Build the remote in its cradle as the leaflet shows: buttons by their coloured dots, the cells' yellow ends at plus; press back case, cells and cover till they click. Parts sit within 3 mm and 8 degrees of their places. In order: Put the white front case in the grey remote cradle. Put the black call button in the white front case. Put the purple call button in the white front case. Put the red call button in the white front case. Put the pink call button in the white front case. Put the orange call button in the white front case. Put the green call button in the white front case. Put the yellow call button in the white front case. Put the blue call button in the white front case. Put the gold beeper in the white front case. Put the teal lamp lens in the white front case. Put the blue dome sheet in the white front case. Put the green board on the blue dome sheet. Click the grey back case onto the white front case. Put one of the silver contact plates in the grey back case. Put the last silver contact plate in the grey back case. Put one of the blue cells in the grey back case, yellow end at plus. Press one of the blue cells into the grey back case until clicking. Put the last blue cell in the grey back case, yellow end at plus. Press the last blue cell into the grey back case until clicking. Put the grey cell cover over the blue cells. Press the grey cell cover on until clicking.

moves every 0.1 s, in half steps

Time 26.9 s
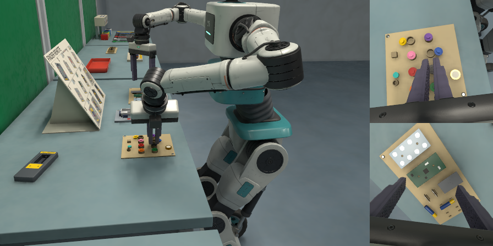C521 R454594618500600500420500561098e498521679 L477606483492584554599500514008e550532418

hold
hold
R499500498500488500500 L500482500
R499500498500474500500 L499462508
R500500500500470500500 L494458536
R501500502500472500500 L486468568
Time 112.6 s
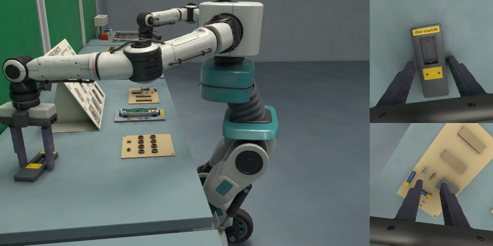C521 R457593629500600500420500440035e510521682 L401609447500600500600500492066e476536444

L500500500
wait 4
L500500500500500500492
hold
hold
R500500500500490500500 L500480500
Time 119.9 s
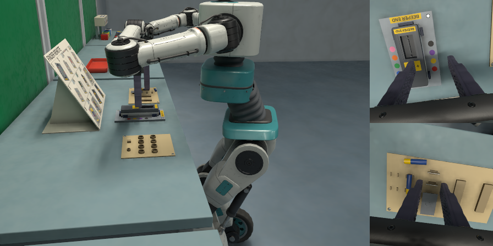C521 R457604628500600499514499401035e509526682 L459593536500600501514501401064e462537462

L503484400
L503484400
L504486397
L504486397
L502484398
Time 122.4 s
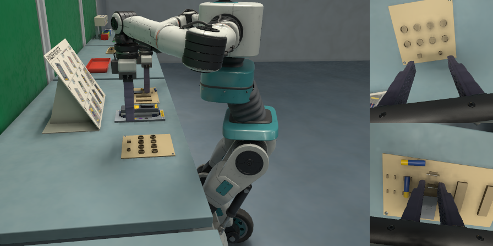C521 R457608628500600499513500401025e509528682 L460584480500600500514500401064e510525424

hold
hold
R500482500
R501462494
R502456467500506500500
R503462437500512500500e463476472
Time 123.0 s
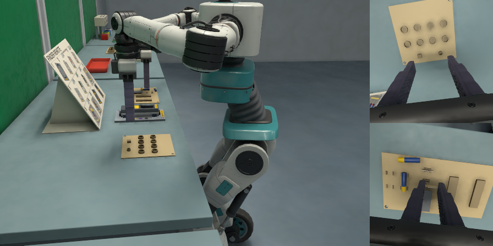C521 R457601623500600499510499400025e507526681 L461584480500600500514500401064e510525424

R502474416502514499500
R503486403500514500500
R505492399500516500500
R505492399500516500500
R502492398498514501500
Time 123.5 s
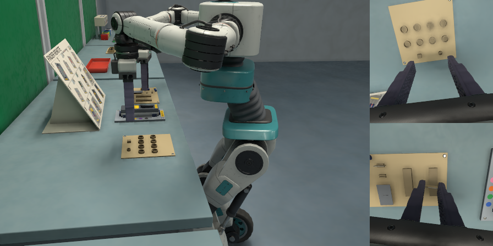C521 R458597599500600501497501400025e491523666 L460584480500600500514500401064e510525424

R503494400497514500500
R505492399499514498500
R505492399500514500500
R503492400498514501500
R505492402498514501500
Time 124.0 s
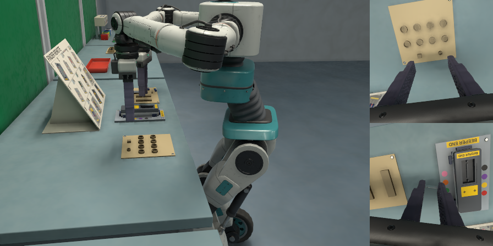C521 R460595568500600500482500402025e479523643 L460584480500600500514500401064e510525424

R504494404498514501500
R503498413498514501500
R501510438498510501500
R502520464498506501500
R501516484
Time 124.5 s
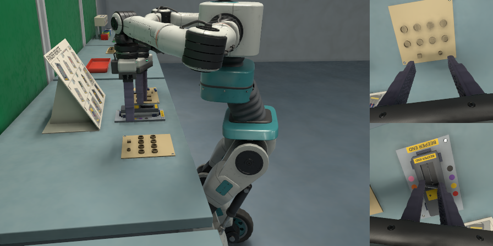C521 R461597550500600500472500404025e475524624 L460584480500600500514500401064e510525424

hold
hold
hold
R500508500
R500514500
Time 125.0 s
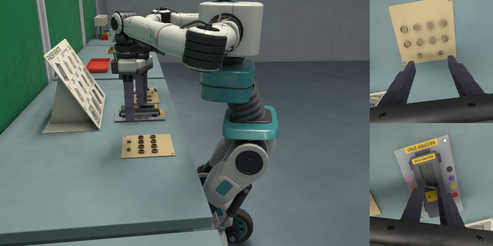C521 R461598550500600500472500404025e475525624 L460584480500600500514500401064e510525424

R500514500
R498508501500498500500
R497504500500484500500
R497500500500470500500
R497500500500466500500
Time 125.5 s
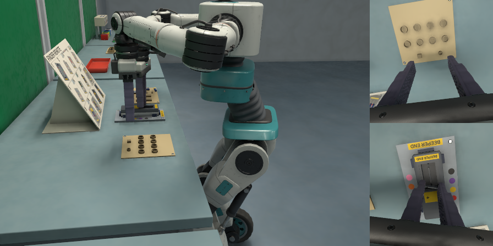C521 R460600550500600500484500401025e475526624 L460584480500600500514500401064e510525424

R496500501500464500500
R494500499500464500500
R494500499500466500500
R497502500500480500500
R500504500500494500500
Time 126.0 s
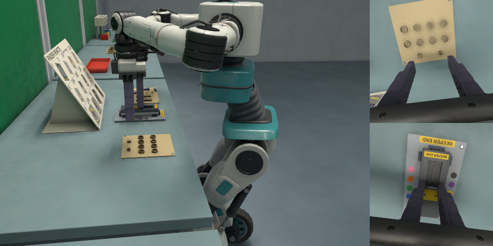C521 R459600550500600500514500401025e475526624 L460584480500600500514500401064e510525424

hold
R500502500
R500502500
hold
hold
R500500500500500500504
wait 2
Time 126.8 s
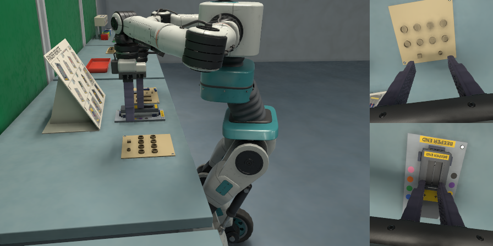C521 R459601550500600500514500401025e475526624 L460584480500600500514500401064e510525424

hold
hold
hold
R500498500
R501480502
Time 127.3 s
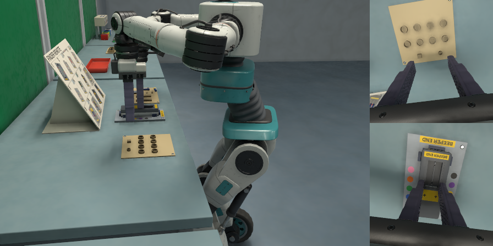C521 R459601550500600500514500401029e475526624 L460584480500600500514500401064e510525424

R501464509
R500468539
R503482574500500500506
R504496593
R505504599e525494592
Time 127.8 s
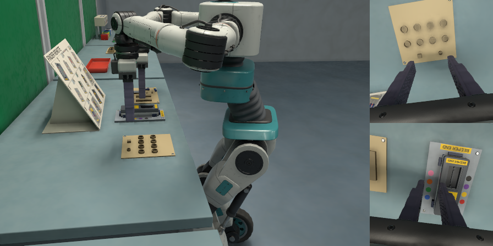C521 R460594561499600499514500401029e478523638 L460584480500600500514500401064e510525424

R506508600502500499500
R505508601
R505510601
R505508601
R505508601
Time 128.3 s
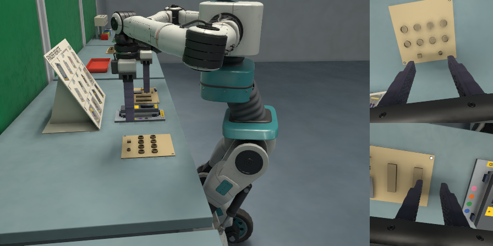C521 R461597592499600499514499401035e489523663 L460584480500600500514500401064e511524424

R505508601
R505510601
R505510599
R505512594
R503518585e553502538
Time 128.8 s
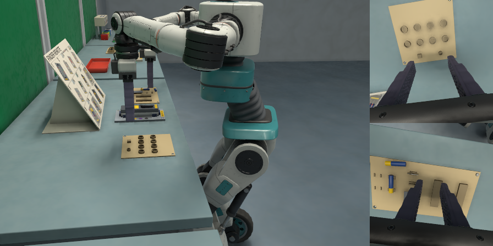C521 R462599620500600499514499401035e507525681 L460584480500600500514500401064e511524424

R502526559e536502524
R501528529
R500518510
R500506503
hold
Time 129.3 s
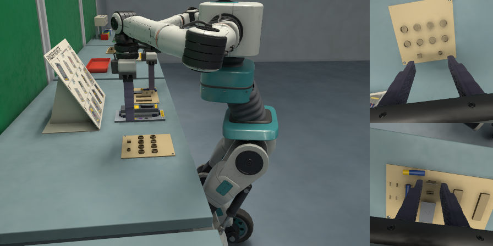C521 R463605629500600500514500401035e512526684 L460584480500600500514500401064e510525424

hold
R499508498
R497516500
R497516500
R500512500
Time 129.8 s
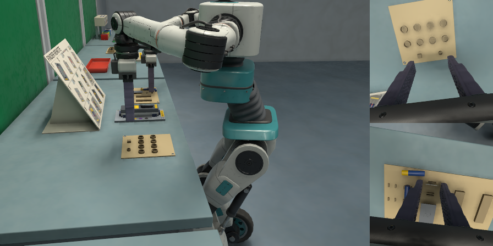C521 R462607629500600500514500401035e512527684 L460584480500600500514500401064e510525424

R500508500
R500504500
hold
R500500500500500500489
hold
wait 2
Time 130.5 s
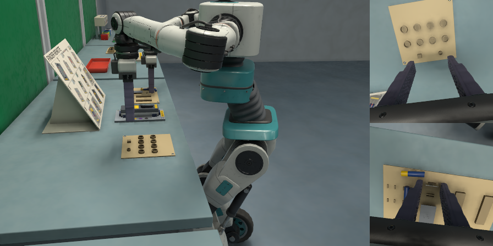C521 R462608629500600500514500401035e512528684 L460584480500600500514500401064e510525424

hold
R500500500500500500497
hold
hold
R500500500500500500496
R500500500500500500508
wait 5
R500480500
R500462493500502500500
R503458466500508500500
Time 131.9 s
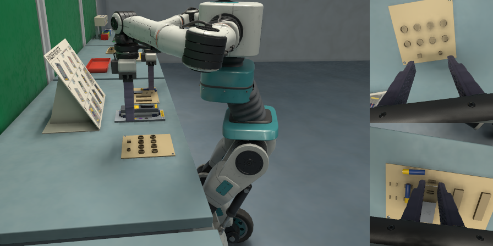C521 R462604628500600500513500401025e512526684 L460584480500600500514500401064e510525424

R505462438500512500500
R506474418500514500500
R509488404499514498500
R508492399500514500500e436494443
R508492399500514500500e437490434
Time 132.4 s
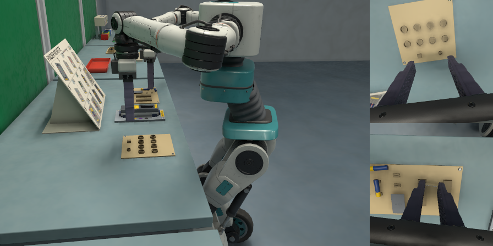C521 R464598605500600501500501400025e497523672 L460584480500600500514500401064e510524424

R509492401497514500500e443494432
R509492401497514500500e447496427 Le500502500
R508492399498516501500
R508494399500516500500
R506490401498514501500
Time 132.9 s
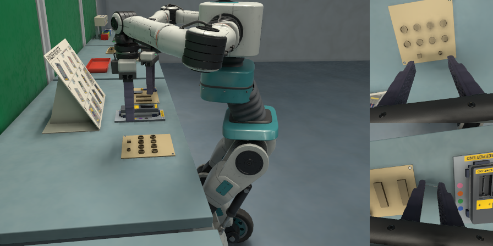C521 R467596577500600501485501401025e482522650 L460584480500600500514500401064e510525424

R509492401498514501500
R510496405498514501500
R508500414498514501500
R504510439497510500500
R502520464497506500500
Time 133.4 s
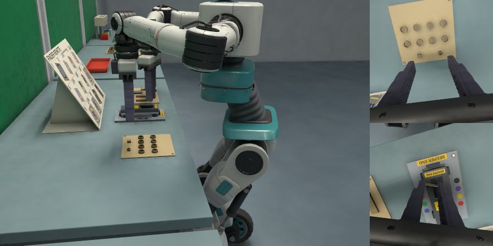C521 R469595554500600501473501404025e476522628 L460584480500600500514500401064e510525424

R500516486
hold
hold
R501508502
R501514502
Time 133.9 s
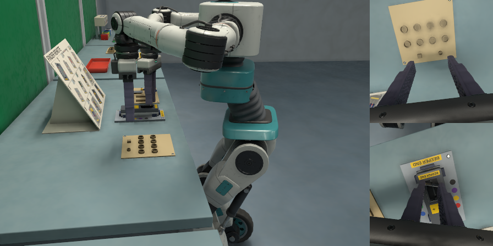C521 R469598552500600500472500404025e476524627 L460584480500600500514500401064e510525424

R500512500
R500508500500498500500
R500504500500484500500
R503502500501470502500
R504500499501466502500
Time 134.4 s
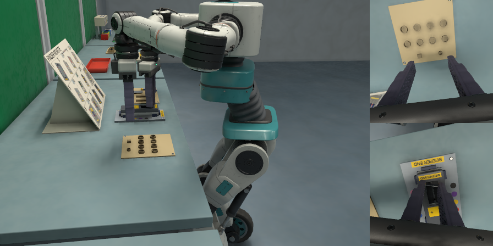C521 R469600552500600500484500401025e476525627 L460584480500600500514500401064e510525424

R504500499502464499500
R504500499502464499500
R506500501500468500500
R504500499500480500500
R500502500
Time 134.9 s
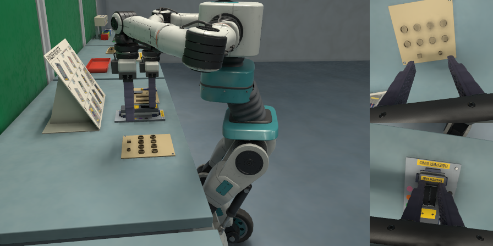C521 R470600552500600500513500401025e476525626 L460584480500600500514500401064e510525424

R500504500
R500504500
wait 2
R500500500500500500510
R500500500500500500504
hold
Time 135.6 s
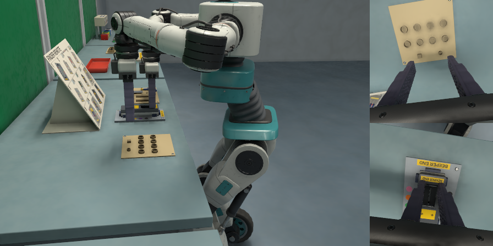C521 R470601552500600500513500401025e476525626 L460584480500600500514500401064e510525424

hold
hold
hold
R500498500
R500482503
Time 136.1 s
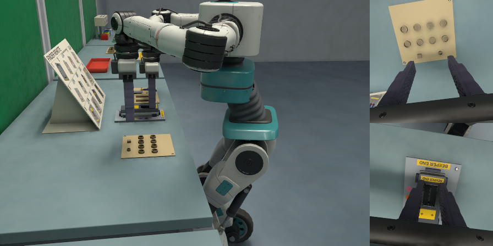C521 R470601552500600500513500401029e476525626 L460584480500600500514500401064e510525424

R499466508
R493468539
R486480571500500500493
R482494590
R483504597500498500500
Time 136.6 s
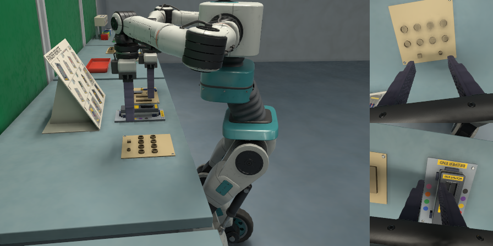C521 R468594565500600500513500401029e478522640 L460584480500600500514500401064e510525424

R484508599
R482508600
R481508599
R481510599
R481510599e549496566
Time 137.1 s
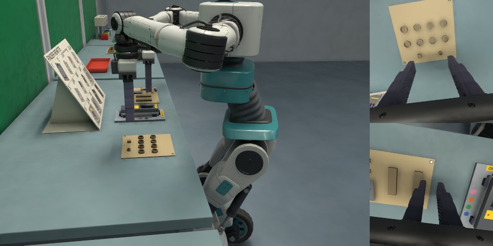C521 R463597593499600500514500401022e490523663 L460584480500600500514500401064e510525424

R481508599
R481506599
R482508600
R482508600
R483508597502498499500
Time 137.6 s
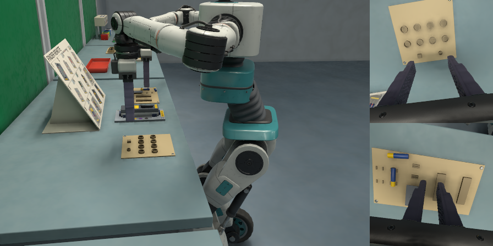C521 R457599621500600500514500401022e505524679 L460584480500600500514500401064e510525424

R482512593
R485518584
R490526556
R495530528
R497520509
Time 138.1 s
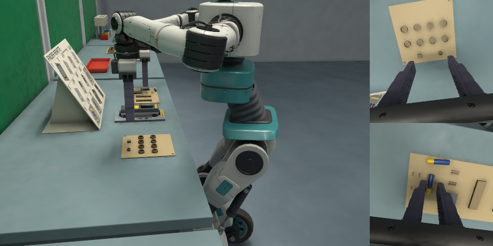C521 R454605639500600500515500401022e513527685 L460584480500600500514500401064e510525424

R500506503
hold
hold
R497508500
R496514498500502500500
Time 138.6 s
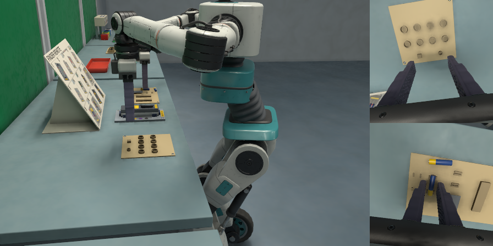C521 R454607639500600500515500401022e513527684 L460584480500600500514500401064e510525424

R497516500
R499512498
R502508499
R500504500
R500502500
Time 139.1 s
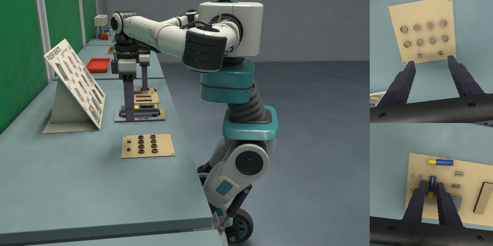C521 R453609639500600500514500401022e512529684 L460584480500600500514500401064e510525424

hold
R500500500500500500488
hold
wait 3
R500500500500500500497
hold
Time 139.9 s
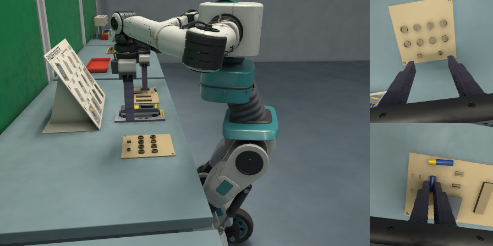C521 R453609639500600500514500401010e512529684 L460584480500600500514500401064e510525424

hold
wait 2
R502480499e501484502
R503460493
R503456466
R508462434
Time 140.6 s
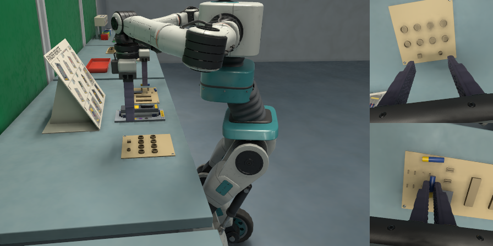C521 R454601634500600500514500401009e511525684 L460584480500600500514500401064e510525424

R510474413
R513488403
R512492399
R514492398
R514492398e446490443
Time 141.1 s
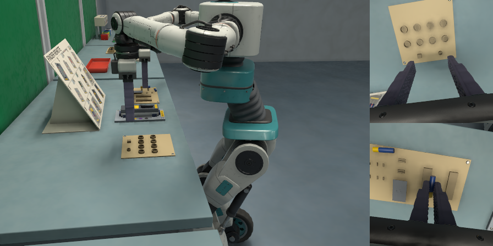C521 R457598610500600501514501401009e497524672 L460584480500600500514500401064e510525424

R514494398
R511492397
R511492397
R512492399
R513492400
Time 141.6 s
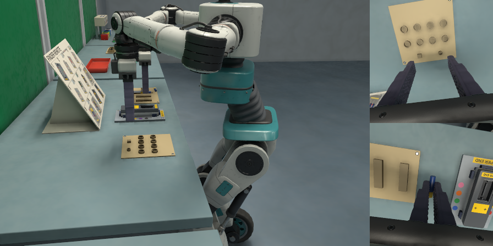C521 R461596578500600501514501401009e483522652 L460584480500600500514500401064e510526424

R512492399
R512492399
R513494403498500501500
R511498412
R509510435
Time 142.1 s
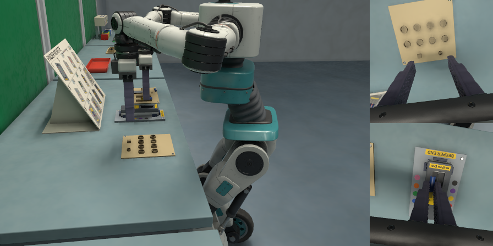C521 R465594552500600501514501401009e476522628 L460584480500600500514500401064e510526424

R505520462
R501516484
hold
hold
hold
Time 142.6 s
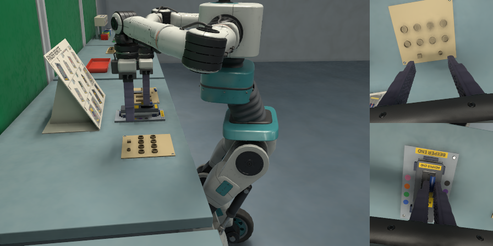C521 R465597549500600500514500401009e475524623 L460584480500600500514500401064e510526424

R498508501
R501514502
R501516502
R500514500
R500508500
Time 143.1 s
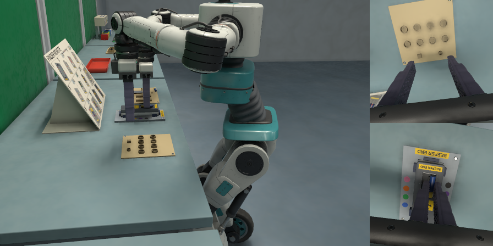C521 R465601549500600500514500401009e475525623 L460584480500600500514500401064e510526424

R500504500500502500505
hold
R500500500500500500500
hold
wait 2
R500494500
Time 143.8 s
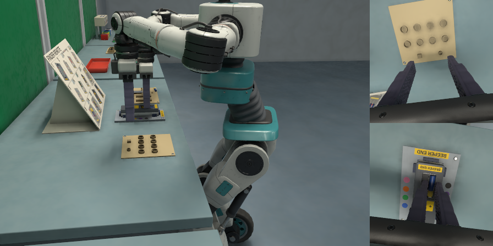C521 R465601549500600500513500401014e475526623 L460584480500600500514500401064e510526424

R500490503
R499492508
R498496511
R499498508
hold
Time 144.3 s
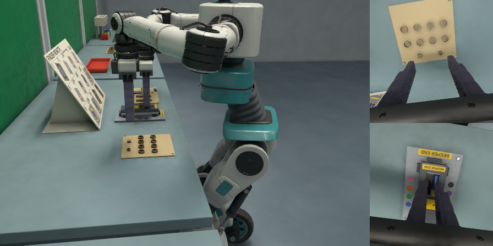C521 R465599551500600500513500401014e475525625 L460584480500600500514500401064e510526424

hold
R500500500500500500486
hold
hold
hold
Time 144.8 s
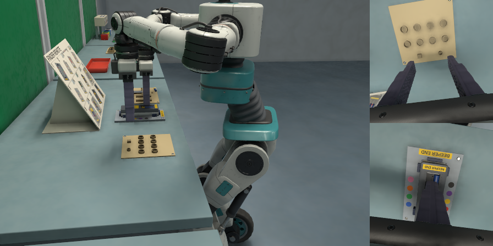C521 R465599551500600500513500401000e475525625 L460584480500600500514500401064e510526424

R500502500
R500508500
R500514500
R500518500
R500518500
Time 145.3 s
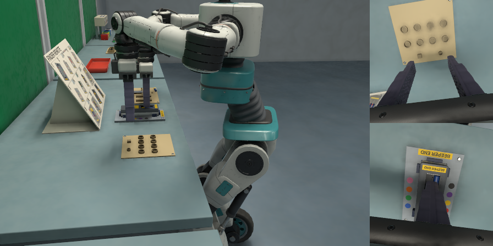C521 R465601551500600500513500401000e475526625 L461584480500600500514500401064e510526424

R500518500
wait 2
R500500500
R500488500
R501470502500502500500
R501458509500506500500
